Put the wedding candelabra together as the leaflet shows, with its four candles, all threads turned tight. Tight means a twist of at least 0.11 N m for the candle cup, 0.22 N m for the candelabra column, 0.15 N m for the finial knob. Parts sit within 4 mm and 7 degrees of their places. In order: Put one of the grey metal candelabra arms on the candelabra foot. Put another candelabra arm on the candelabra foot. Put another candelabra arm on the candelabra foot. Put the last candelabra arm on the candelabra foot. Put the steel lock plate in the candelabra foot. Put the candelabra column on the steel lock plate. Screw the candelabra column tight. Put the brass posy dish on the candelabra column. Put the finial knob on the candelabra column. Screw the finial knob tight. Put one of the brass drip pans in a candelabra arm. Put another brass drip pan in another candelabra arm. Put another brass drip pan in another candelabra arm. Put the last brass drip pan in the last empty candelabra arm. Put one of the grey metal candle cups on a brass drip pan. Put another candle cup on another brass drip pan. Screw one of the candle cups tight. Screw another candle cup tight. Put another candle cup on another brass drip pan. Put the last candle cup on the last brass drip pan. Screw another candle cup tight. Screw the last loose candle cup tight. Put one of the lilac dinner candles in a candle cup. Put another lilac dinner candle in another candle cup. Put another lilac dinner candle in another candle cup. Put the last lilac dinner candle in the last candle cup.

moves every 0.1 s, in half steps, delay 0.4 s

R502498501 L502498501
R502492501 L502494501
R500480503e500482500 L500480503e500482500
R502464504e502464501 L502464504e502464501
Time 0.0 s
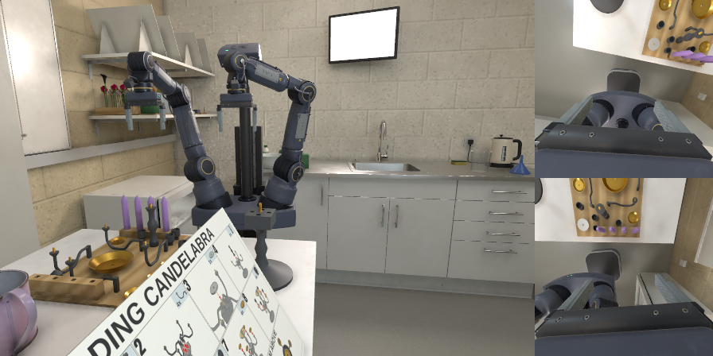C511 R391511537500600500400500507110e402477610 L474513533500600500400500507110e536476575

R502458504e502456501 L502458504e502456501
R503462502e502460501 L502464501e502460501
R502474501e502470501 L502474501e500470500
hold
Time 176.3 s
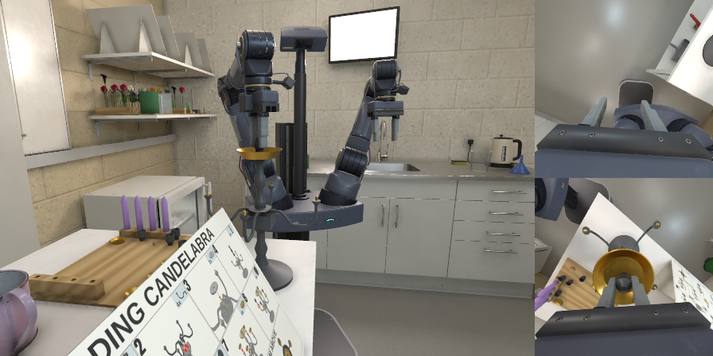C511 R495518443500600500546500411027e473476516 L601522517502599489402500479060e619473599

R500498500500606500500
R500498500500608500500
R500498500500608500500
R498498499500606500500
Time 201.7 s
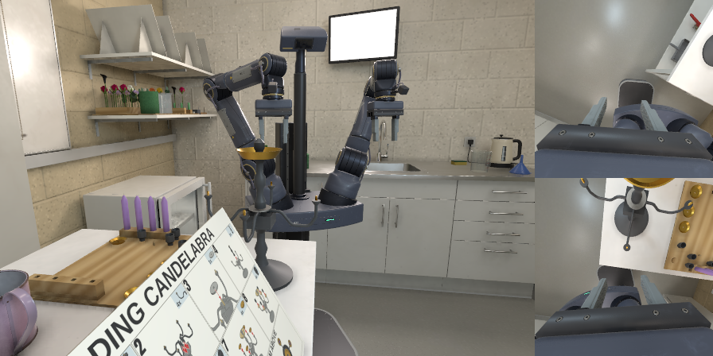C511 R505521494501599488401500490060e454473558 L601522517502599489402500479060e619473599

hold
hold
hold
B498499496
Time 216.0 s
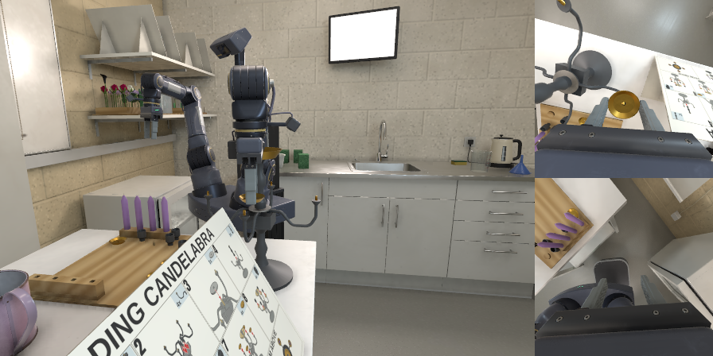C511 R378522580491599492432500573060e404475659 L491542408500600500499500400054e490495485

L491502503
L492504501
L493506503
L498508503
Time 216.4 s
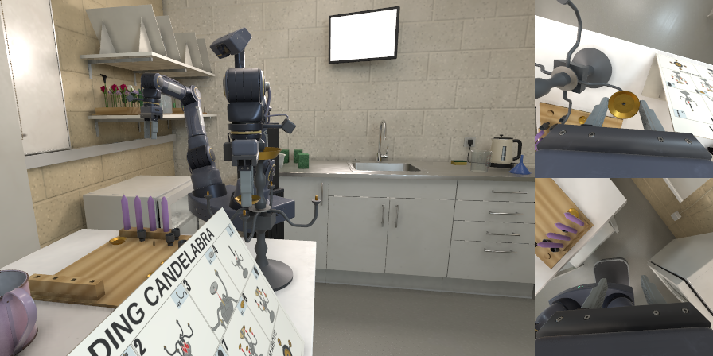C511 R378522580491599492432500573060e404475659 L489543408500600500499500400054e489494486

L500508503
L500508503
L500510503
L500510503
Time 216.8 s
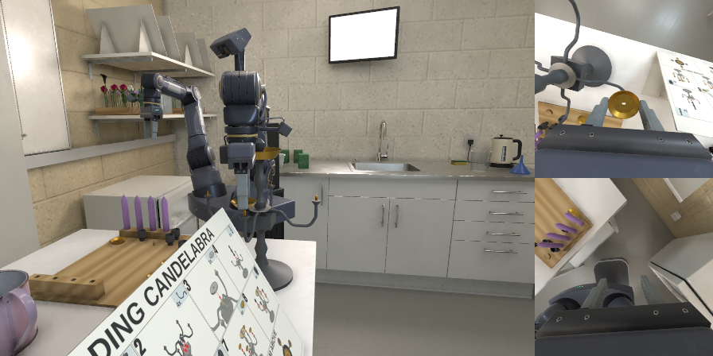C511 R378522580491599492432500573060e404475659 L487544408500600500499500400054e488494486

L500508503
L500508503
L500508503
L500508503
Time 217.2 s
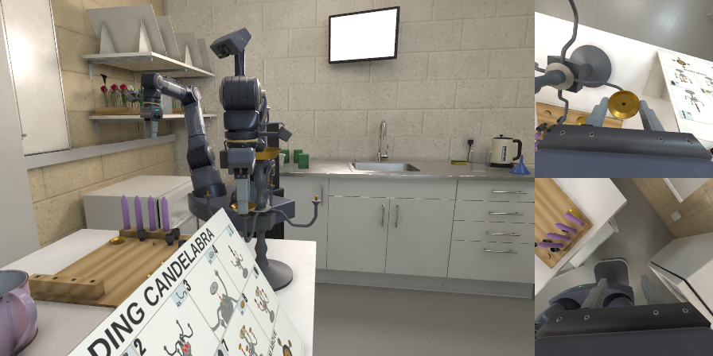C511 R378522580491599492432500573060e404475659 L487547408500600500499500400054e488494486

L500506503
hold
L500500503
hold
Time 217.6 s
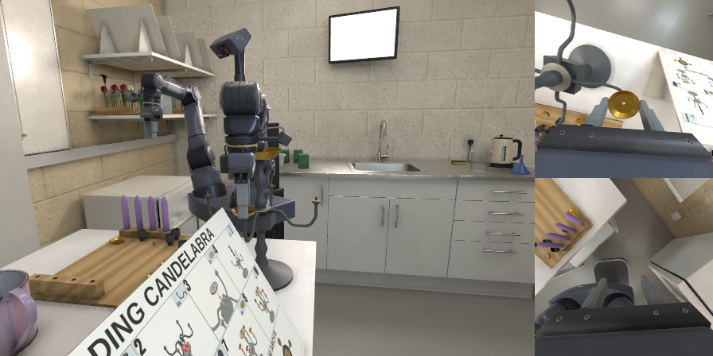C511 R378522580491599492432500573060e404475659 L487549408500600500499500400054e488494486

hold
L500500503500500500514
hold
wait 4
R500502497 L500490503
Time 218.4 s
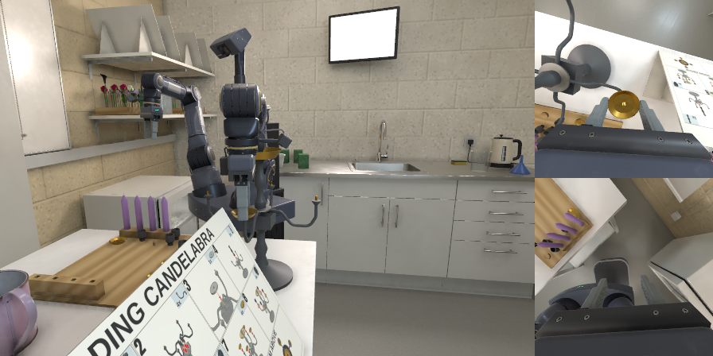C511 R377522580491599492432500573060e404475659 L487550408500600500499500400054e488494486

R500506486501500498500 L500480503
R500514468502498497513 L490474508499502502500
R499522446503498495500 L471474517499508502500
R497528427506498495500 L445478530500516500505
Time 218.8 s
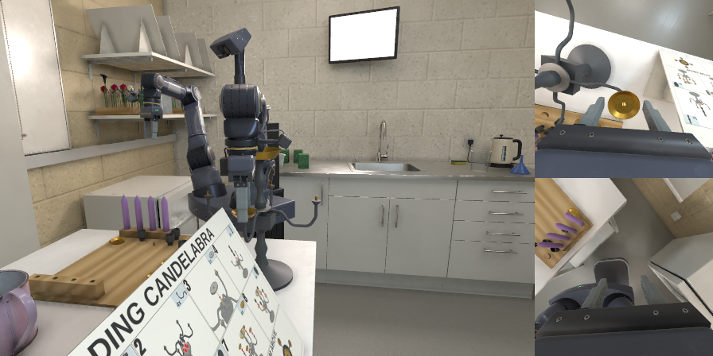C511 R377522580491599492432500573060e404475659 L487550408500600500499500400068e488494486

R496534414507496493500 L423484541500526500500
R495536409506496492500 L412490546500534500500
R497536410506498492500 L410496549500536500500
R498536408506498492500 L409506551500536500500
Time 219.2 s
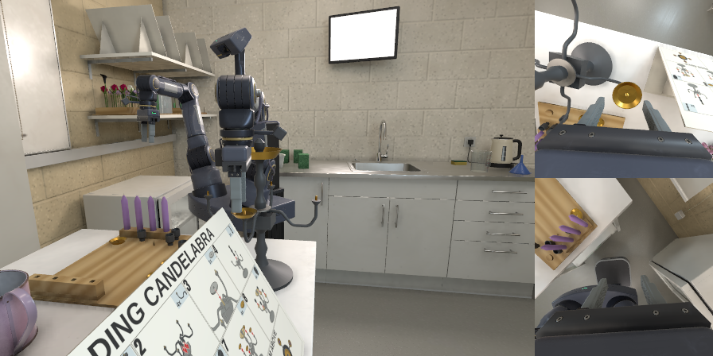C511 R377526570494600494431500572060e402472651 L483545410499600500494500400068e487492488

R496538407507496493500 L414520547500536500500
R495536409507496493500 L419538543500536500500
R496536407506496492500 L424554539500536500500
R495536406506496492500 L430568537500536500500
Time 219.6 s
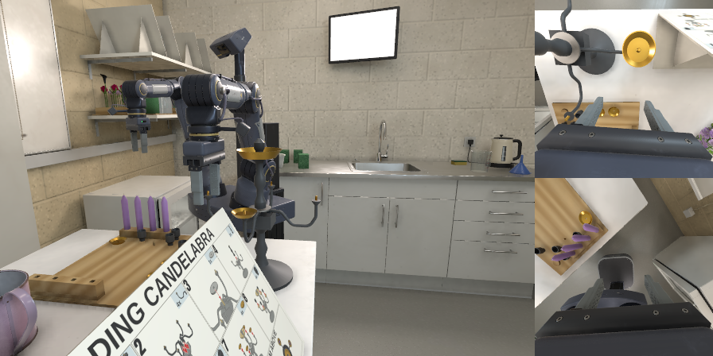C511 R376534550500600500429500570073e398467628 L464544420500600500470500405073e483485495

R496536407507498493500 L441576532500536500500
R497540410506498495500 L445582530500538500500
R496546414505496493500 L448586529500536500500
R496558422506496492500 L451584529500536500500
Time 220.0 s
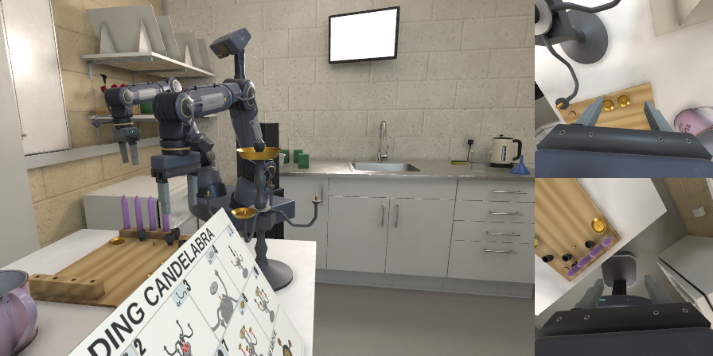C511 R375542529506600507427500568073e395471603 L446554428500600500445500416073e478483499

R496570432507496493500 L456576525500532500500
R499582448507496493500 L466558520499524502500
R500592466507496493500 L477540516499518502500
R501594481506498495500 L488520511500510500500
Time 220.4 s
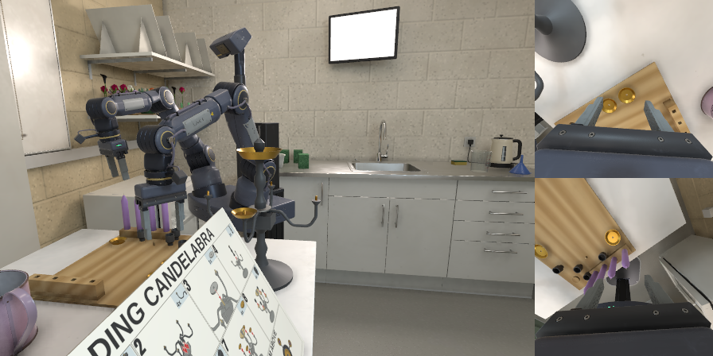C511 R374551509511599512425500567073e391482580 L434573434500600500424500434073e473485497

R502584494505498493500 L497506505
R502570501503498495500
R499546504502498497500
R499522504
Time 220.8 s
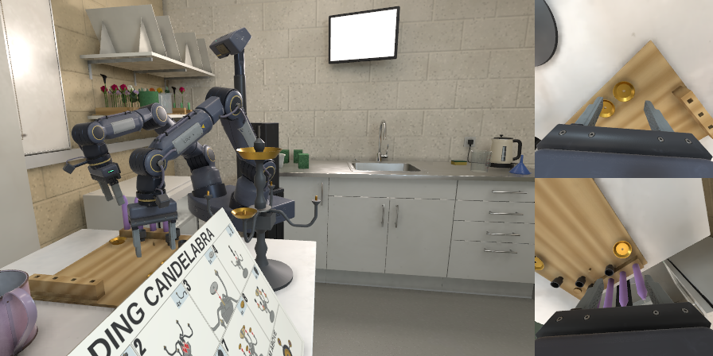C511 R374570499516597520423499564073e389499562 L427585437500600500414500449073e468489495

R502508504
R500500503
hold
hold
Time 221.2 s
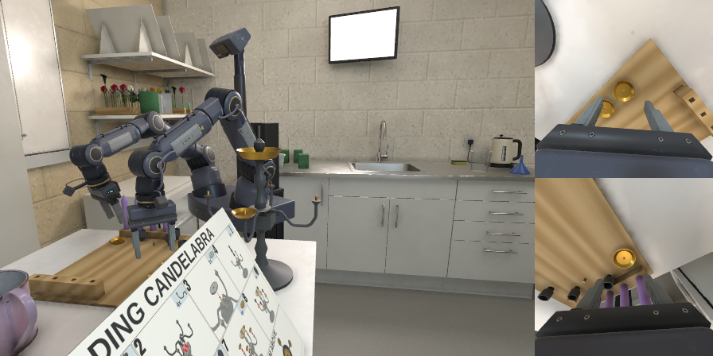C511 R374583498519596523423500563073e386507558 L427585437500600500414500449073e467490494

hold
hold
R499498504
hold
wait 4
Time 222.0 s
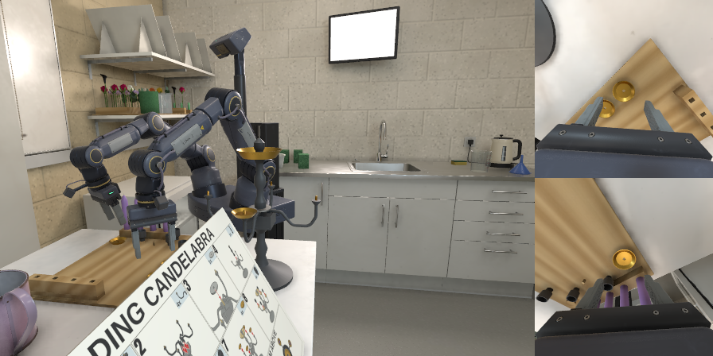C511 R374584498519596523423500563073e386507558 L427585437500600500414500449073e467490494

hold
R498508503 L500508503
R496518502 L500518503
R496536502 L500536503
R496550502500502500500 L500550503499502502500
R498560503 L500558503
R498556503500500500500 L500554503500500500500
R500542503 L500540503
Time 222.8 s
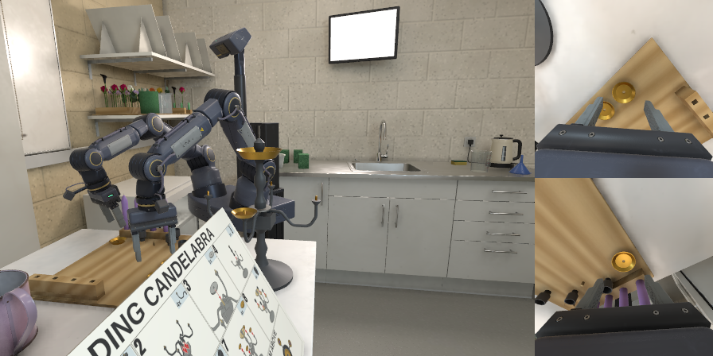C511 R374587498519596522423500563073e386508557 L427588437500600500414500449073e467491494

R500524503 L500522503
R502510504 L500510503
hold
hold
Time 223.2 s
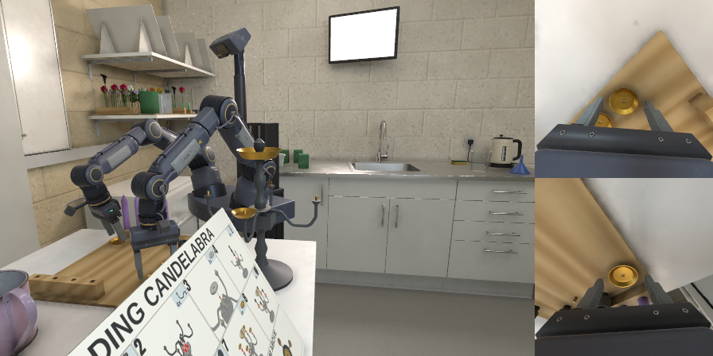C511 R373599498519595523423500564073e384514555 L427600437500600500414500449073e464495490

R500498503500500500460 L500496503500500500460
R500498503500500500460 L500496503500500500460
R500498503500500500460 L500498503500500500460
R499498504500500500460
R499498504500500500490 L500498503500500500460
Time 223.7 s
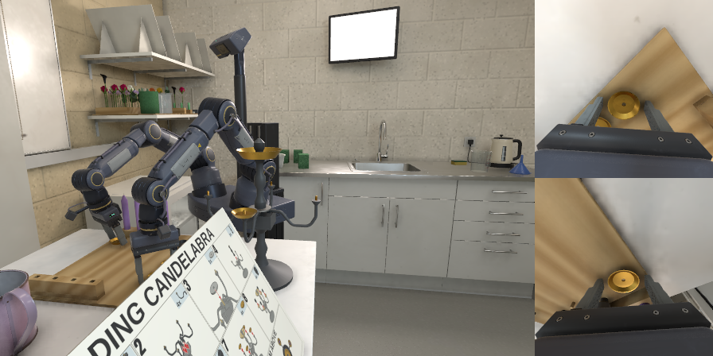C511 R373602498519596523423500564073e384515554 L427603437500600500414500449073e464497489

R500498503500500500490 L500498503500500500490
R500498503500500500490 L500498503499500502490
L500498503499500502490
hold
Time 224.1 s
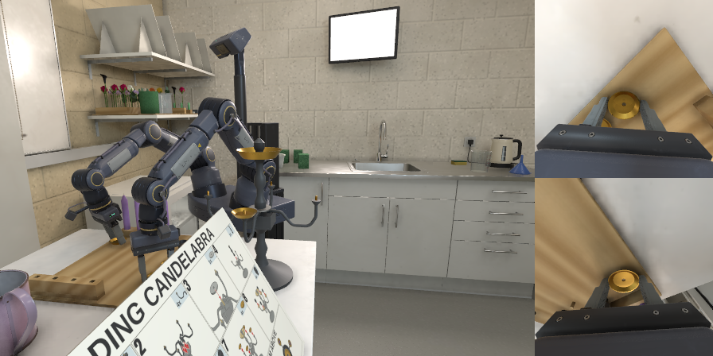C511 R373602498519595523423500564053e384515554 L427603437500600500414500449055e464497489

hold
hold
hold
R500486503 L500484503
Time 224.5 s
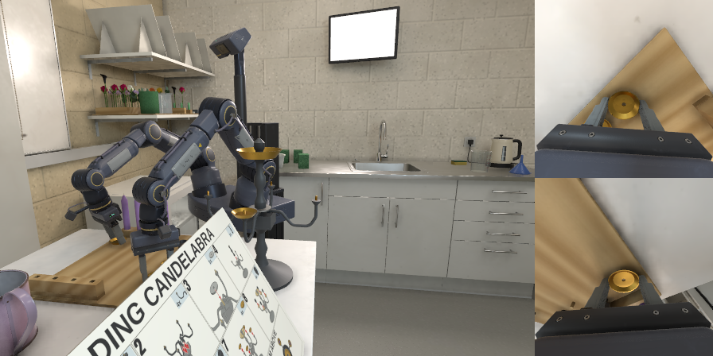C511 R373602498519595523423500564053e384515554 L427603437499600500414499449054e464497489

R499470502 L500468507498502499500
R500448503497500500500 L506450523498510499500
R500432503496502502500 L512438542498520499500e531456529
R500410503494502505500 L519424560498530499500e546444542
R499400504493502507500 L521422571497536498500e549442552
R499392512493502507500 L521418578497540498500
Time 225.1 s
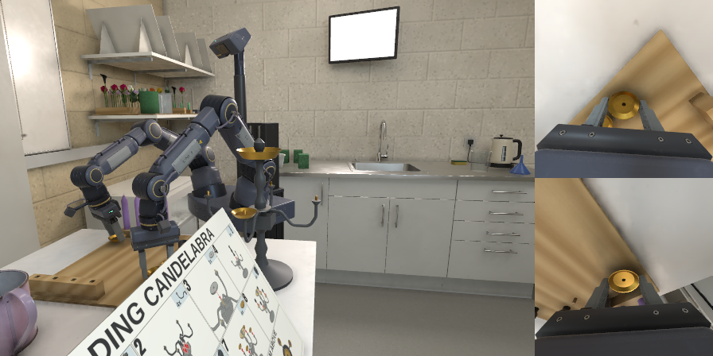C511 R373597498519595523423500564053e384514555 L427598438500600499413499450054e465495491

R502396526493502507500 L522420576497540498500
R502400543493504507500 L524418578498540499500
R504408561493504507500 L523420579498540499500
R505418574493502507500 L521420578497540498500
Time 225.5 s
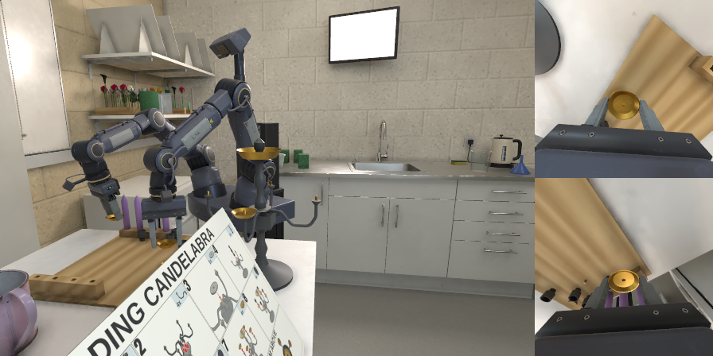C511 R373578498515597518424500565053e387504560 L431583451500600497404499472054e474483500

R506428579493502507500 L522420576497540498500
R505432587494502505500 L524418578497542500500
R506434589494502505500 L523418579497542500500
R506436589493502507500 L521420578497540500500
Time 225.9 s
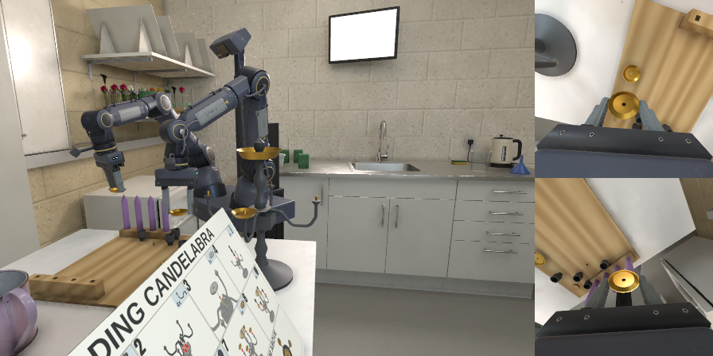C511 R373557508510599512425500567053e390488573 L436566467499600494400499502054e489473514

R506434589493504507500 L521418578497540500500
R506436592493504507500 L521418578497540500500
R506440592494502505500 L521422578500540500500
R507446595495502507500 L520426573500538500500
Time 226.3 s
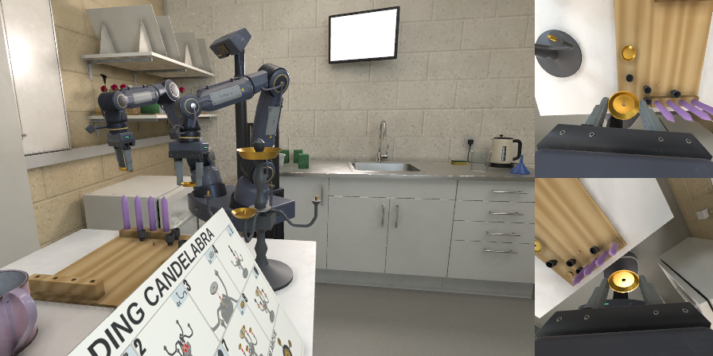C511 R375543526505600506427500568053e393474594 L441548483497600492405500532054e506469526

R507454598494502508500 L517432563499534502500
R510464602493502507500 L513450548499524502500
R508472603493504507500 L507470532500516500500
R508482601495504507500 L503486517
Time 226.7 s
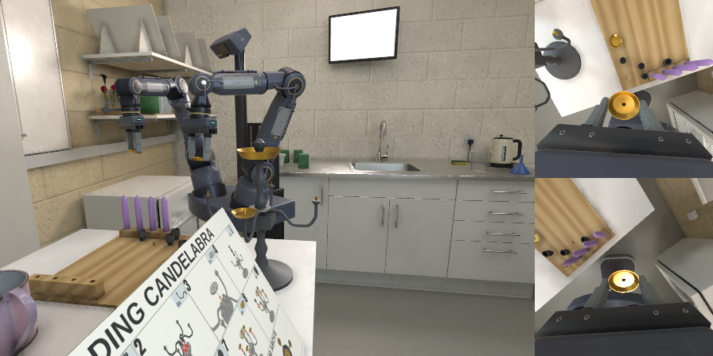C511 R376530546500600500428501569053e397468619 L446531500494599491419500559054e520471534

R507490588497502505500 L501494506
R505494562497500505500
R504496539
R502498518
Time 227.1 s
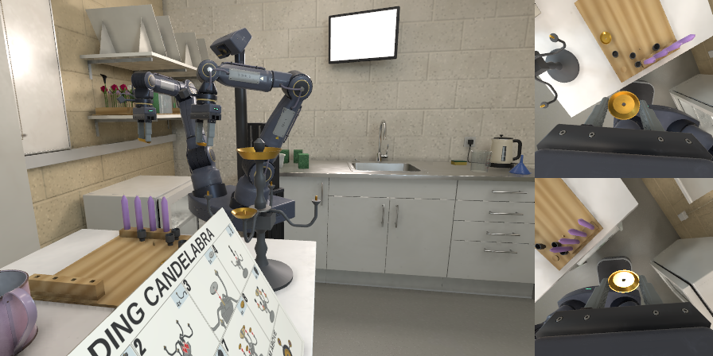C511 R377523568494600494430500571053e401470644 L448522509492599491430500572054e527473536

R501500506500502500500
hold
hold
R500498500
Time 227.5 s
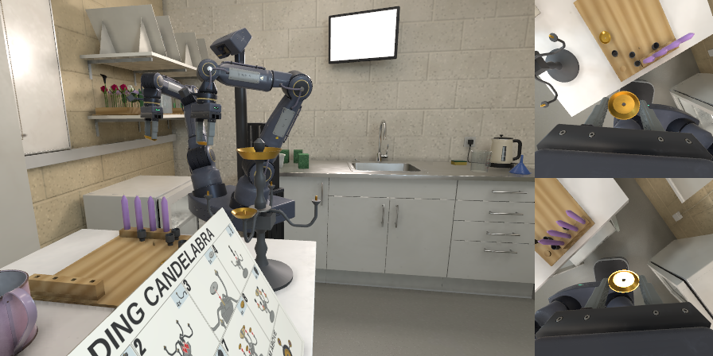C511 R378522580492599492430500571053e404475659 L448522509492599492430500571054e527474536

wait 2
R501498498 L501500498
hold
L502500501
R502500501
hold
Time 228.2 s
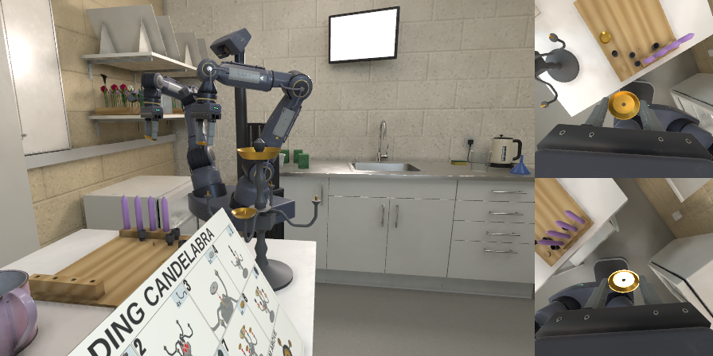C511 R378522580492599492430500572053e404475659 L448522509492599492430500571054e527473536

B499501504
B496502516
B492504533
B489506548
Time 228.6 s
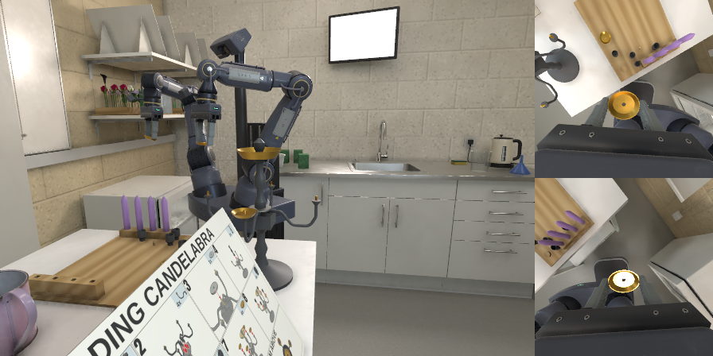C511 R378522580492599492430500572053e404475659 L448522509492599492430500571054e527474536

B486508559
B485509566
B485508567
B486507561
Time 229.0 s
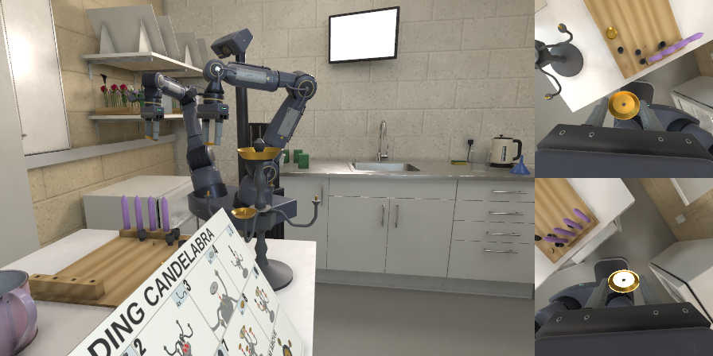C511 R382522575492599491426500567053e403475657 L456522508492599491425500567054e532473540

B488507551
B492505535
B496503519
B502501511
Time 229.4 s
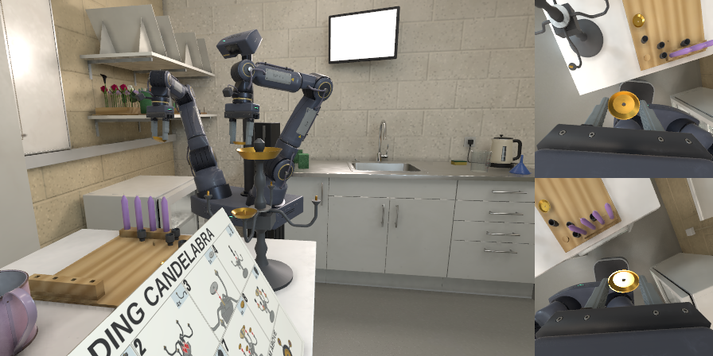C511 R395522561494599490414500551053e399475646 L481522510494599490414500551054e548474555

B510501521
B519502538
B526504551
B530505560
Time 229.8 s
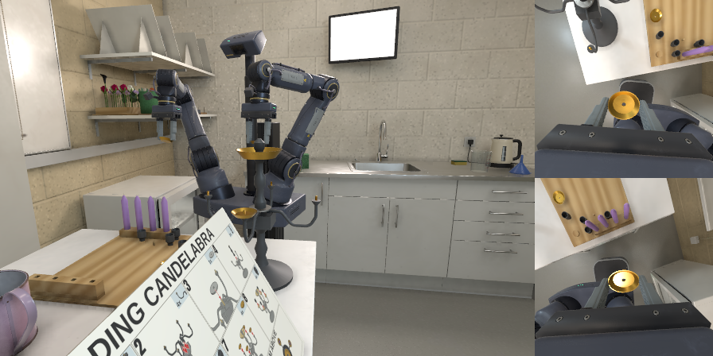C511 R402522555495599489410500543053e399475639 L492522513495599489410500543054e556474566

B529505560
B527504555
B521503542
B512501524
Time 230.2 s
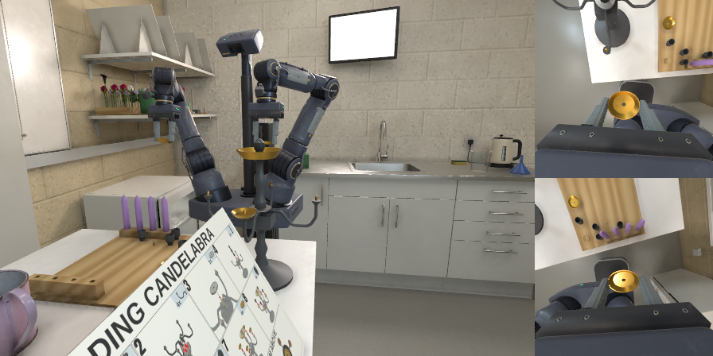C511 R405522538496599489405500532053e393475623 L500522506496599489405500531054e557474567

hold
hold
hold
hold
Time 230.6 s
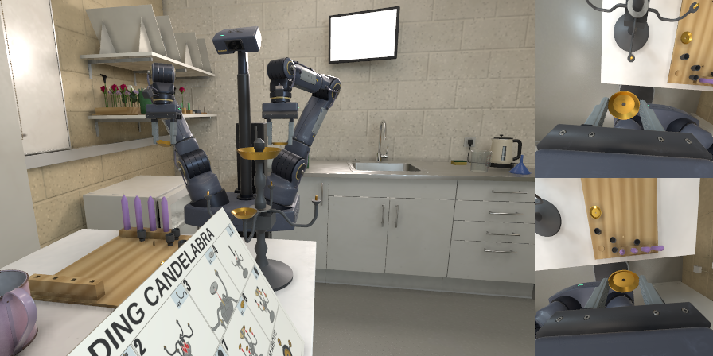C511 R413522517498599489402500518053e388475598 L511522499498599489401500517054e559474569

hold
hold
hold
R505502493501506498500 L503500492500498500500
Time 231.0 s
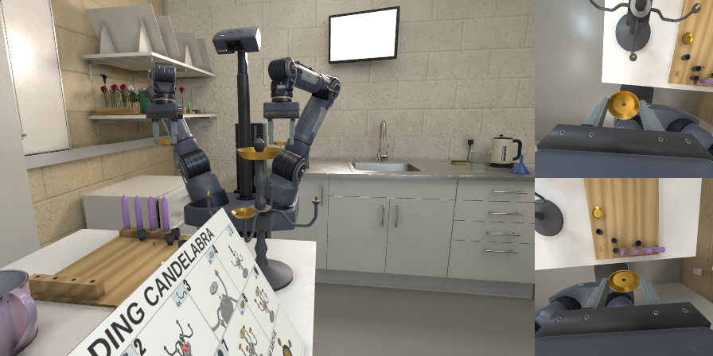C511 R413522517498599488401500517053e387475596 L512522500498599488401500517054e559474569

R512506479503512500500 L508504479500496500500
R523510460508522499500 L514510456503490500500
R533516442511534498500 L519512435503486500500
R540520428511542495500 L523516418503484500500
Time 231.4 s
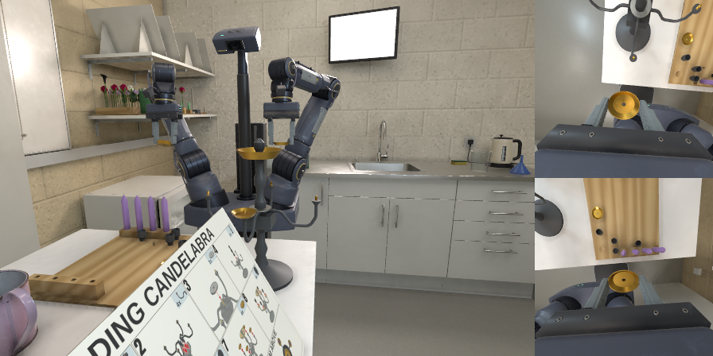C511 R413522516498599489402500518053e387475596 L512522500498599488401500516054e559474569

R546522420512546494500 L526518411503482500500
R548522417513548492500 L527518409504480501500
R549524415512548489500 L526516406503480500500
R549524415511548488500 L525516408503480500500
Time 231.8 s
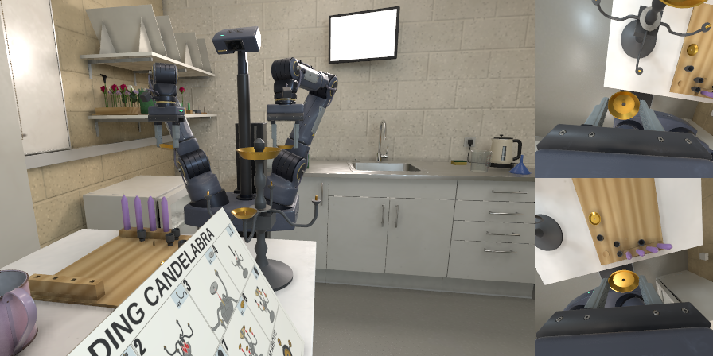C511 R419525506498600496407499537053e392470585 L515524489499600490400500509054e555471563

R548522417508548489500 L526518411503480500500
R550520418506548487500 L525520412503480500500
R551520416508550486500 L526522411503480500500
R548520417506548485500 L525524412503480502500
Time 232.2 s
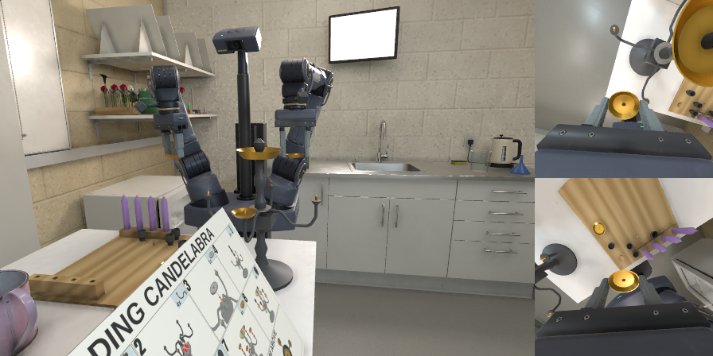C511 R429530488504600506426499568053e403468562 L521528468500600494400500494054e548469548

R548520417505548486500 L523528414503482502500
R548518421502544487500 L520528422502482501500
R540516433501538488500 L517526437500486500500
R526510455500528490500 L510518458500490500500
